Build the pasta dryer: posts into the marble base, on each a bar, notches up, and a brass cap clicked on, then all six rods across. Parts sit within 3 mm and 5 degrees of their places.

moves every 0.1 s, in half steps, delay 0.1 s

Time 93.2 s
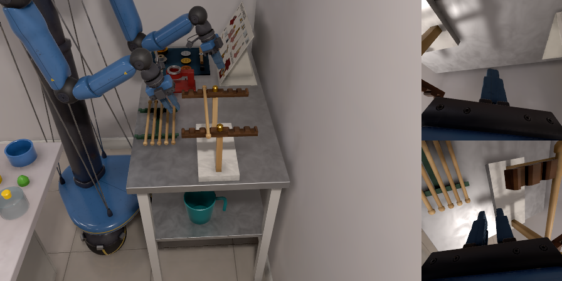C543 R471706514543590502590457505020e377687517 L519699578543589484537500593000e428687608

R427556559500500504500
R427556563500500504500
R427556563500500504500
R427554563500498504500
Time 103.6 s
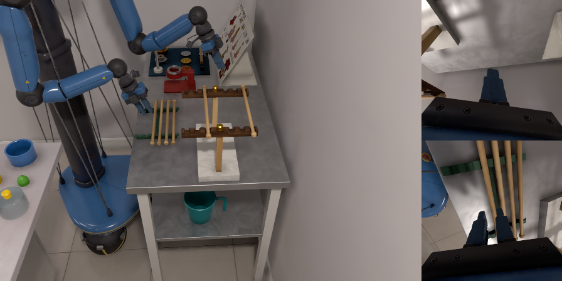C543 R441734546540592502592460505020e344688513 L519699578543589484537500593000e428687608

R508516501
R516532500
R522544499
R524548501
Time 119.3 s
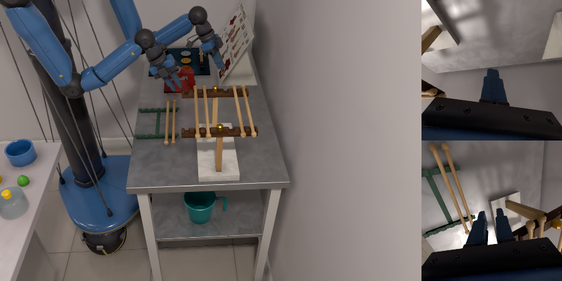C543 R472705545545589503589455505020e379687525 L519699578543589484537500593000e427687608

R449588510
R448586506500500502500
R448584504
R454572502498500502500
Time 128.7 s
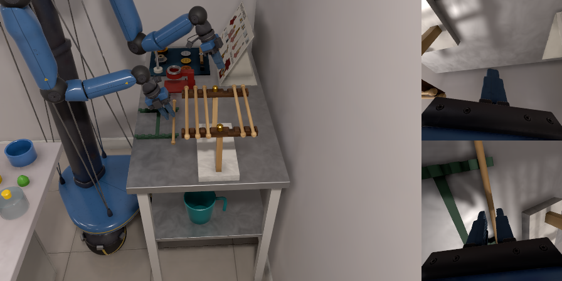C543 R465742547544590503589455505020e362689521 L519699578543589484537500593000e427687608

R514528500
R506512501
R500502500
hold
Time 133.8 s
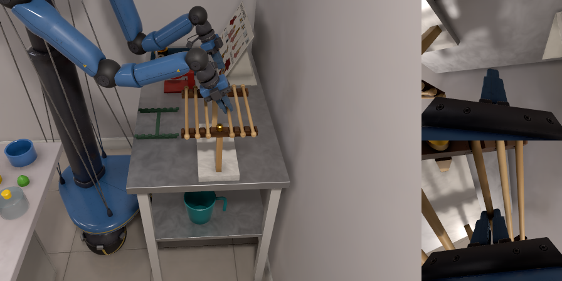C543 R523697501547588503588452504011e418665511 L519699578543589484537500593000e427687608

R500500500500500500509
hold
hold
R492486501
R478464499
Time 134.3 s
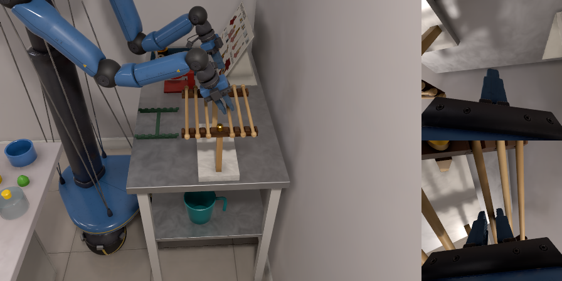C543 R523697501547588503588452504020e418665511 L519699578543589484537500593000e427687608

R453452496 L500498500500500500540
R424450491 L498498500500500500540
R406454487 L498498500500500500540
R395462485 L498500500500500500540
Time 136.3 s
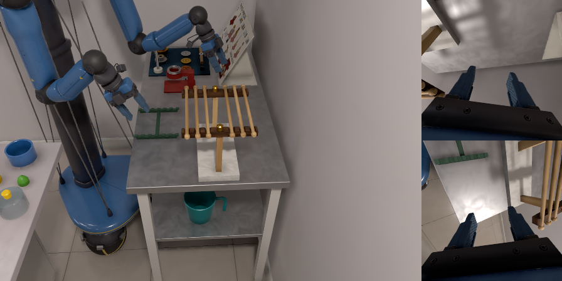C543 R445694491547588503588453504060e359690518 L519699578542589484537500593060e428687608

hold
hold
hold
hold
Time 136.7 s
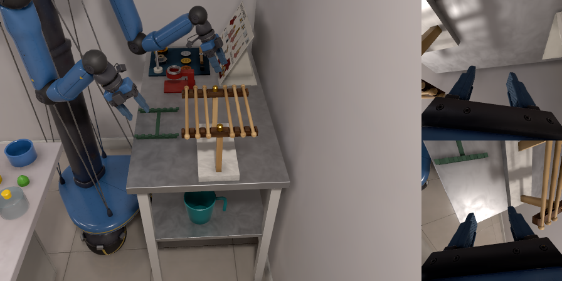C543 R444694491547588503588453504060e359690518 L519699578542589484537500593060e428687608

hold
hold
hold
hold
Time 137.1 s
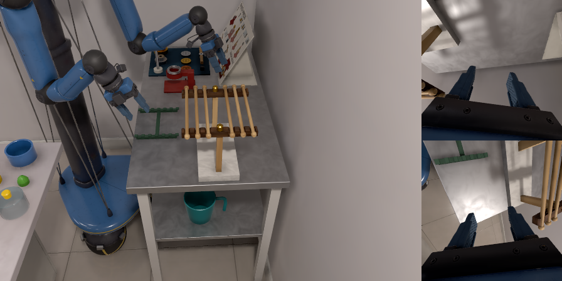C543 R445694491547588503588453504060e359690518 L519699578542589484537500593060e428687608

hold
hold
hold
hold
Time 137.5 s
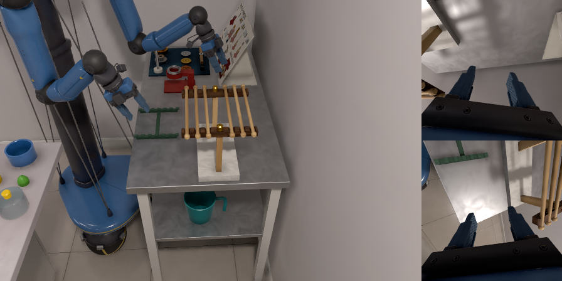C543 R445694491547588503588453504060e359690518 L519699578542589484537500593060e428687608

done
